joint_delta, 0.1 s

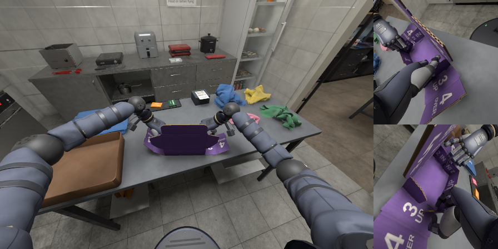R joints 46 29 -40 82 71 -78 -59, 585 -146 875, 18 -8 -98, 6 100 -7, 10, tips 18 29 107, 19 65 108, 6 44 69, -10 40 69, -22 40 58. L joints 74 32 -81 77 96 -73 -59, 562 125 896, 7 23 -97, 16 96 24, 0, tips 64 -96 79, 23 -81 105, 5 -84 111, -14 -79 106, -31 -69 91. Torso joints 704. Base. Camera 127 -6 1420, 72 -5 -70, -7 -100 0

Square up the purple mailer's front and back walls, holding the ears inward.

R507494497487501496495501t500500500i499500500m500500508r500500502l500500501 L499488492478496493499500t500499500i501499501m500499500r498498502l500499501 B500500500
